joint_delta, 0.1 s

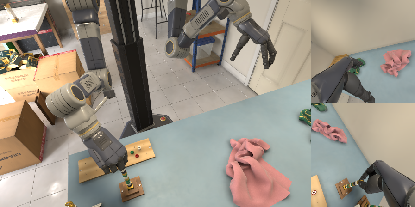R joints 25 34 2 79 24 -86 -41, 561 -344 994, -1 0 -100, 95 32 -1, 0, tips 15 41 123, 17 51 124, 7 44 68, -9 40 60, -21 39 55. L joints -31 41 34 107 -29 -97 1, 536 200 1122, 8 -4 -100, -94 -34 -6, 96, tips 15 12 123, 21 -106 124, 4 -106 125, -13 -107 122, -28 -104 102. Torso joints 702. Base. Camera 863 -360 1485, -64 33 -69, 52 85 -8

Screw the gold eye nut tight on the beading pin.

R438446503579332564779500t502509497i501492497m500500497r500501497l500500498 L500500500499500501500500
